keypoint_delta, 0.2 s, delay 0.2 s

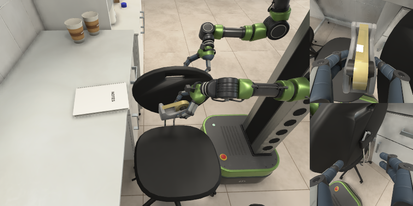R 206 630 796, -56 57 -60, -73 0 69, 86, tips 0 -52 146, 12 51 147, -12 51 147. L 107 650 555, -65 75 -13, -23 -3 97, 52, tips 0 34 145, 12 -35 146, -12 -35 146. Camera 1463, 0 74 67, 100 0 0

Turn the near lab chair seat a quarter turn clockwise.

R500500500503500497497500503t500500500i500500499m500500499 L444398493511505500490500526t500471490i500525494m500525494
